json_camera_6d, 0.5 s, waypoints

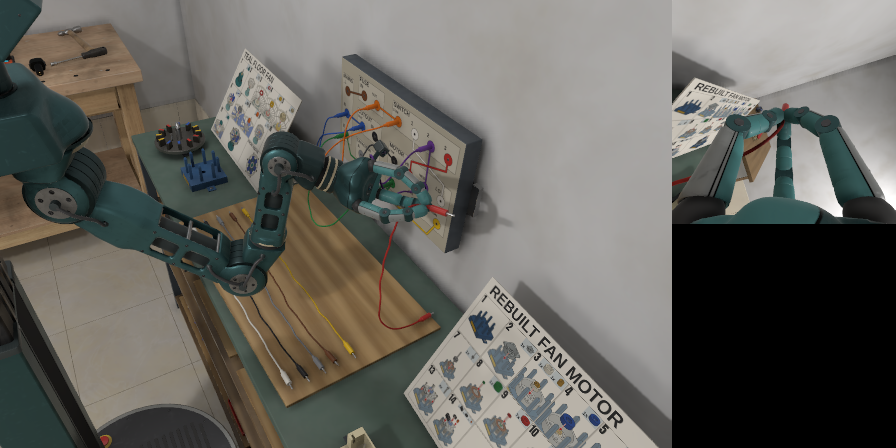R 134 -31 831, 84 30 -46, -43 -17 -89, 2, tips 0 -9 153, 7 4 153, -9 5 153. Base. Camera 1766, 2 -77 -63
{"arm": {"position": [0.134, -0.031, 0.831], "rotation": [0.342, -0.939, 0.013, -0.427, -0.168, -0.889], "gripper": 0.002, "thumb": [0.000, -0.009, 0.153], "index": [0.007, 0.004, 0.153], "middle": [-0.009, 0.005, 0.153]}, "base": [0.000, 0.000, 0.000]}

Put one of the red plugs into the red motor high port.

{"arm": {"position": [0.124, -0.037, 0.826], "rotation": [0.456, -0.841, 0.290, -0.335, -0.464, -0.820], "gripper": 0.000, "thumb": [0.000, -0.008, 0.152], "index": [0.006, 0.003, 0.152], "middle": [-0.002, 0.001, 0.150]}, "base": [0.000, 0.000, -0.001]}
